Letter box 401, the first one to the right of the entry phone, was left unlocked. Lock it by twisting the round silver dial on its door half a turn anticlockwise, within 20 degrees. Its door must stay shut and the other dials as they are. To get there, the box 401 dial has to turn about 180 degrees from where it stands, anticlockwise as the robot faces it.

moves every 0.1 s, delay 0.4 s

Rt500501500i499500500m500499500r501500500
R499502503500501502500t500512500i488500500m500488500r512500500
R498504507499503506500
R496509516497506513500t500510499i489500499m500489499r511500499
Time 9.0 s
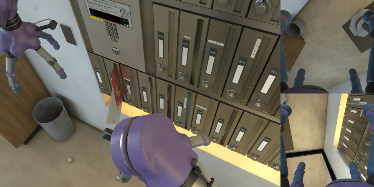C554 R505650306513595529592478532195t500390679i609500679m500609679r391500679 L397656397500600500591500458196t500610679i610500679m500390679r390500679

R492515526496510520500t500506499i490500499m500490499r510500499
R489520536495513527500t500505500i489500500m500489500r511500500
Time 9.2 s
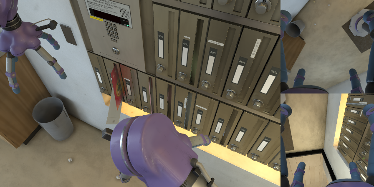C554 R505650307512595529592479532191t500394679i605500679m500605679r395500679 L397656397500600500591500458196t500610679i610500679m500390679r390500679

R487523542494516531500t500505500i488500500m500488500r512500500
R485525545493517534500t500507500i487500500m500487500r513500500
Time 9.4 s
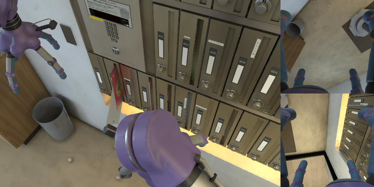C554 R504651309505596526595487528174t500403679i597500679m500597679r403500679 L397656397500600500591500458196t500610679i610500679m500390679r390500679

R484525545493518535500t500508500i488500500m500488500r512500500
R483524544493519535500t500509500i488500500m500488500r512500500
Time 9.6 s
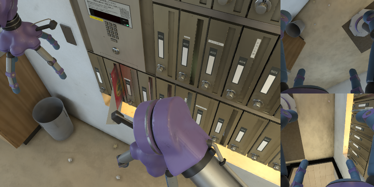C554 R501656316489597523598507519164t500407679i590500679m500590679r410500679 L397656397500600500591500458196t500610679i610500679m500390679r390500679

R483522544493521534500t500509500i488500500m500488500r512500500
R482520545493521534500t500509500i488500500m500488500r512500500
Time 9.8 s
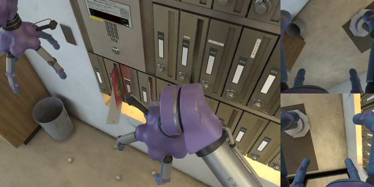C554 R497661326468593519595531506152t500410679i582500679m500582679r418500679 L397656397500600500591500458196t500610679i610500679m500390679r390500679

R482519545493521534500t500510500i488500500m500488500r512500500
R482518543492521534500t500510500i488500500m500488500r512500500
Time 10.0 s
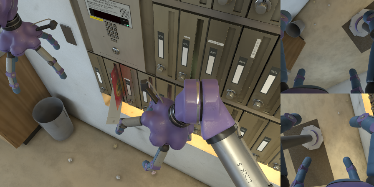C554 R492666334449584518584554491139t500416679i575500679m500575679r425500679 L397656397500600500591500458196t500610679i610500679m500390679r390500679

R483517542492521534500t500511500i488500500m500488500r512500500
R484517540492521534500t500512500i488500500m500488500r512500500
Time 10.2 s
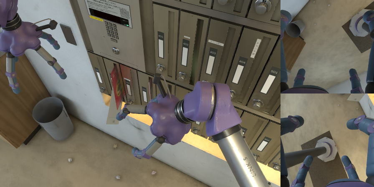C554 R488670343433571522566571475126t500422679i567500679m500567679r433500679 L397656397500600500591500458196t500610679i610500679m500390679r390500679

R486516538491522534500t500512500i488500500m500488500r512500500
R487515535491522534500t500512500i490500500m500490500r510500500
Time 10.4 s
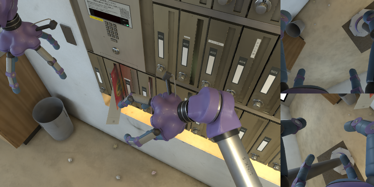C554 R483674352421554528542582461112t500429679i560500679m500560679r440500679 L397656397500600500591500458196t500610679i610500679m500390679r390500679

R489515533491521533500t500512500i495500500m500495500r505500500
R492515531492521533500t500512500i497500500m500497500r503500500
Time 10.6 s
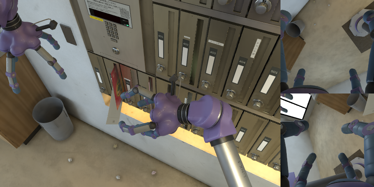C554 R480676359416541535522585453101t500434679i555500679m500555679r445500679 L397656397500600500591500458196t500610679i610500679m500390679r390500679

R494514529492522534500t500502500i495500499m500495499r505500499
R497513525492522534500t500508497i484500495m500484495r516500495
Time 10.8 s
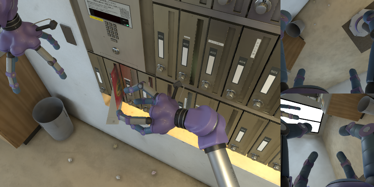C554 R477679368414519548486581443083t500444679i546500679m500546679r454500679 L397656397500600500591500458196t500610679i610500679m500390679r390500679

R499512522493521534500t500504499i496500499m500496499r504500499
R502511519494521533500t500511497i489500496m500489496r511500496
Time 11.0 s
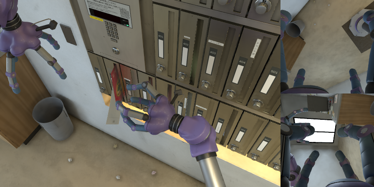C554 R475682375420503559460570442073t500452679i544500679m500544679r456500679 L397656397500600500591500458196t500610679i610500679m500390679r390500679

R504511517494521533500t500500502i508500503m500508503r492500503
R507510516494521532500
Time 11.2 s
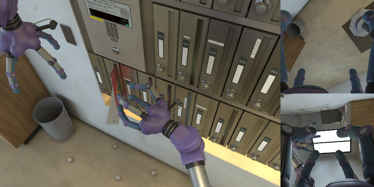C554 R474685381431489571435553445065t500453678i538500677m500538677r462500677 L397656397500600500591500458196t500610679i610500679m500390679r390500679

R509510516494521532500
R511509515495521531500i504500501m500504501r496500501
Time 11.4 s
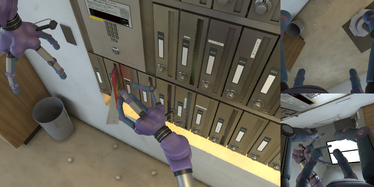C554 R475687386446479581418532454056t500459677i534500676m500534676r466500676 L397656397500600500591500458196t500610679i610500679m500390679r390500679

R513508514496520530500
R515507515496520530500
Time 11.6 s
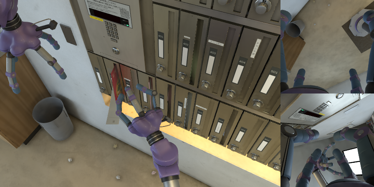C554 R477690390464473589407509465061t500458678i539500678m500539678r461500678 L397656397500600500591500458196t500610679i610500679m500390679r390500679

R517507517496521531500
R517507518495521531500
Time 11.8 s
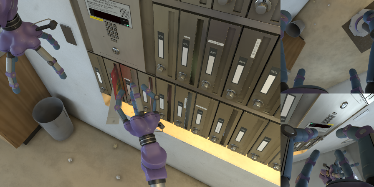C554 R480692393484471594403486479065t500457679i542500679m500542679r458500679 L397656397500600500591500458196t500610679i610500679m500390679r390500679

R516507518495520529500
R515505516496518526500
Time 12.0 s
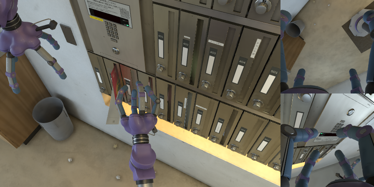C554 R484695397503474596407465494066t500457679i542500679m500542679r458500679 L397656397500600500591500458196t500610679i610500679m500390679r390500679

R512503513497515521500
R509501509498511515500
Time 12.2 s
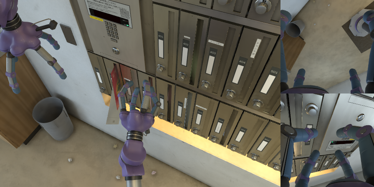C554 R488697400523481595417444508066t500457679i542500679m500542679r458500679 L397656397500600500591500458196t500610679i610500679m500390679r390500679

R505500506499507510500
R503500504499505506500
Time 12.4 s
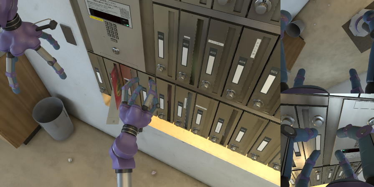C554 R491699404537490592431430520066t500457679i542500679m500542679r458500679 L397656397500600500591500458196t500610679i610500679m500390679r390500679

hold
hold
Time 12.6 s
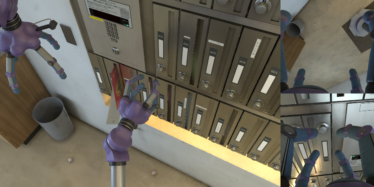C554 R493700406545496589442423527066t500457679i542500679m500542679r458500679 L397656397500600500591500458196t500610679i610500679m500390679r390500679

hold
hold
